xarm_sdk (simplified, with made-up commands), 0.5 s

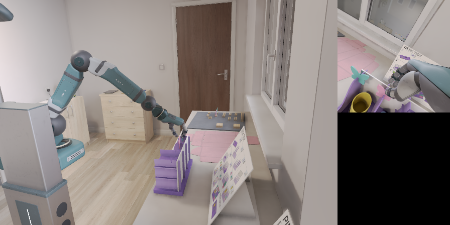R 337 -543 220, 27 -5 -96, 12 -99 9, 15, tips 15 32 124, 22 62 126, 4 62 125. Base. Camera -738 -912 669, 90 35 -28, 35 -94 -5
arm.set_servo_cartesian([337.0, -543.1, 219.7, 174.7, -15.2, 8.5])
arm.set_gripper_position(131)
arm.move_thumb(14.9, 32.1, 124.3)
arm.move_index(21.5, 62.2, 125.7)
arm.move_middle(3.6, 61.6, 125.5)
base.move(0.0, 0.0, 0.0)

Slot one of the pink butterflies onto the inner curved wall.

arm.set_servo_cartesian([337.1, -542.7, 189.8, 174.3, -18.4, 5.7])
arm.set_gripper_position(130)
arm.move_thumb(14.9, 32.2, 124.3)
arm.move_index(20.8, 63.0, 125.7)
arm.move_middle(3.6, 61.7, 125.5)
base.move(-0.1, 0.0, 0.0)
